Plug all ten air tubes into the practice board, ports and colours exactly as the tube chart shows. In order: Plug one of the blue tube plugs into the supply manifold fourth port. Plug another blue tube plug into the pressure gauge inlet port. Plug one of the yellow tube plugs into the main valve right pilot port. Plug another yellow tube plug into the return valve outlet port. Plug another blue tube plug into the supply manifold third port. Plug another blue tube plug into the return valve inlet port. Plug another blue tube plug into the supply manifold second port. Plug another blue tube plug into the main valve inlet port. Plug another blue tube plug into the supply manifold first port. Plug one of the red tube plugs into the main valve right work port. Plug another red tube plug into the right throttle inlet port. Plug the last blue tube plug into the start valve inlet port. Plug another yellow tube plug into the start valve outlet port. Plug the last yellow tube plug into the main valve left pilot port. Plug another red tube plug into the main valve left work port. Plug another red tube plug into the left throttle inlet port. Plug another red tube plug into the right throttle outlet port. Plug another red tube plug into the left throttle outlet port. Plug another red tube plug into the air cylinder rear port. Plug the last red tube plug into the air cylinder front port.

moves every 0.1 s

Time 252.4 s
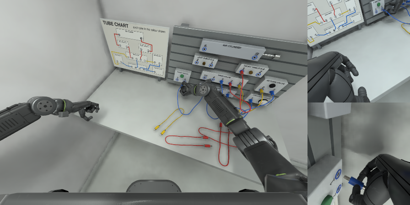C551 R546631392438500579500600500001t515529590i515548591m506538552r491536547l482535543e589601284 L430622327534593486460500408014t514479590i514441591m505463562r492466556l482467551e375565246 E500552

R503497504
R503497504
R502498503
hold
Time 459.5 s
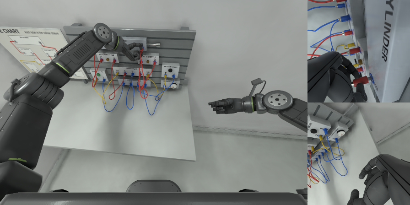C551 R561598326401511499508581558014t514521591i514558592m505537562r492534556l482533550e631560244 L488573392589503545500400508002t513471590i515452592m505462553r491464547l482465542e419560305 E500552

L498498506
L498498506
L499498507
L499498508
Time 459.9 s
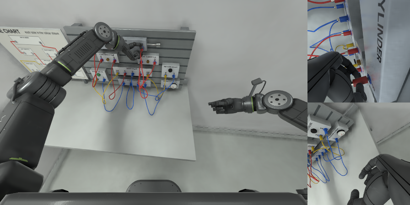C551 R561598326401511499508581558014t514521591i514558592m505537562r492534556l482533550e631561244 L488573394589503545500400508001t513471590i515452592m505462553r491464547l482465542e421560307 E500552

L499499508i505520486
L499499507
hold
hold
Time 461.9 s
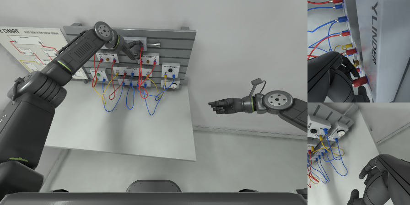C551 R562598326401511499508581558014t514521591i514558592m505537562r492534556l482533550e631560243 L488573394589503545500400507012t514478591i514443592m505464561r491467553l482467548e421560306 E500552

Lt500502500i500497500l501501502
Ll500500501
Lr500500501l500500501
hold
L499499498
L493499492r500499501
L485498484
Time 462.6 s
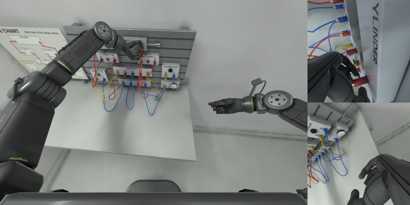C551 R562598326401511499508581558014t514521591i514558592m505537562r492534556l482533550e631560243 L488573393589503545500400507014t514479591i514441592m505464562r491466555l482467550e420560306 E500552

L477498475
L472498468500501500500
L466499456500505500500
L462500443500510500500r500500499
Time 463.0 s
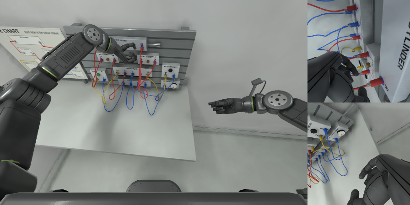C551 R562598326401511498508581558014t514521591i514558592m505537562r492534556l482533550e631560243 L480572384589503545500400507014t514479591i514441592m505464562r491466556l482467550e409562299 E500552

L461502431500514501500
L465502423499516501500e449503452
L471503417499517501500e452500448
L477504414499517500500e457497447
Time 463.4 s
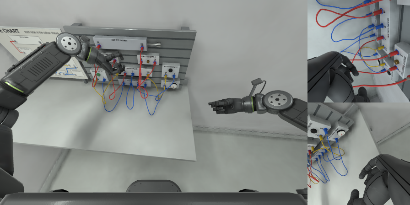C551 R562598326401511498508581558014t514521591i514558592m505537562r492534556l482533550e631560243 L469573361595504531502400507014t514479591i514441592m505464562r492466555l482467550e392563284 E500552

L482505414500517500500
L486504414500518499500
L488504414500518499500
L490503415499517499500
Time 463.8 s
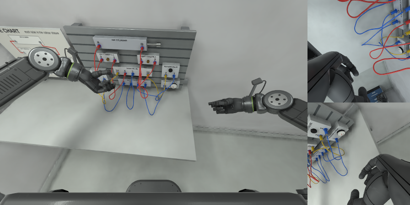C551 R562597326401511498508581558014t514521591i514558592m505537562r492534556l482533550e631561244 L464575334599504514503400507014t514479591i514441592m505464562r492466555l482467550e380561266 E500552

L493502434499513499500
L496501460
hold
hold
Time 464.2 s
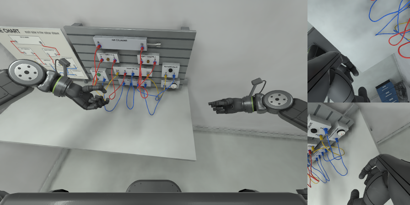C551 R562597327401511499508581558014t514521591i514558592m505537562r492534556l482533550e631561244 L463575317600503504503400507014t514479591i514441592m505464562r492466555l482467550e376558255 E500552

hold
hold
hold
hold
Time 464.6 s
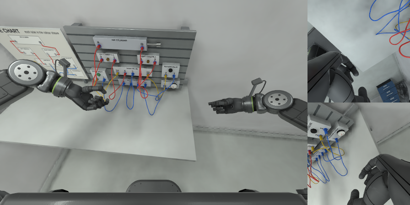C551 R562598326401511499508581558014t514521591i514558592m505537562r492534556l482533550e631561244 L463575317600503503503400507014t514479591i514441592m505464562r492466555l482467550e376558255 E500552

hold
L500499499
hold
hold
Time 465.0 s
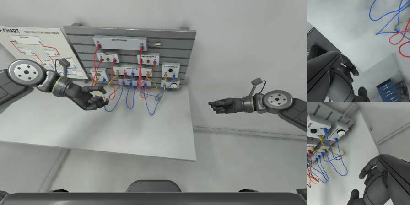C551 R562598326401511499508581558014t514521591i514558592m505537562r492534556l482533550e631561244 L463575317600503503503400507014t514479591i514441592m505464562r492466555l482467550e376558255 E500552

hold
hold
hold
hold
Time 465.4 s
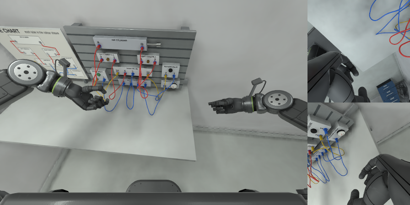C551 R562598326401511499508581558014t514521591i514558592m505537562r492534556l482533550e631561244 L463575317600503503503400507014t514479591i514441592m505464562r492466555l482467550e376557255 E500552

done
